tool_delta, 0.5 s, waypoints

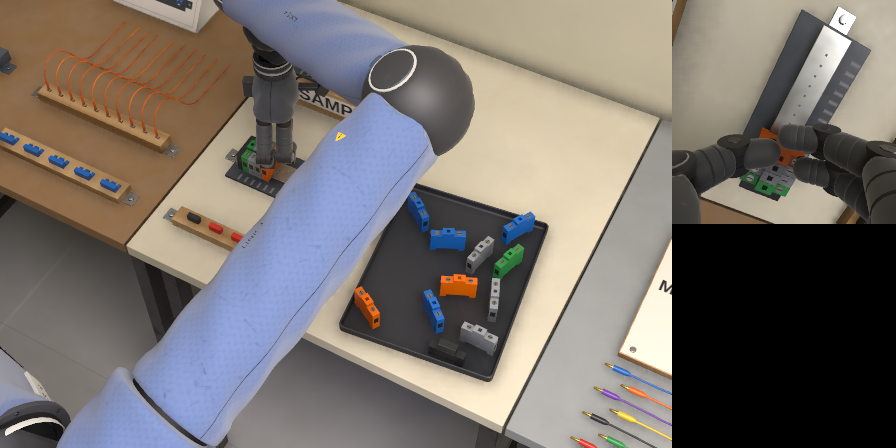R -116 1296 1119, 1 100 -3, -11 -3 -99, 4, tips 0 -14 158, 15 4 157, -15 19 160. Base. Camera 2181, -2 80 60, 100 2 0

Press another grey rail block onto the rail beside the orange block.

R667576501501499512518t500492500i500516502m500502500 B500500500
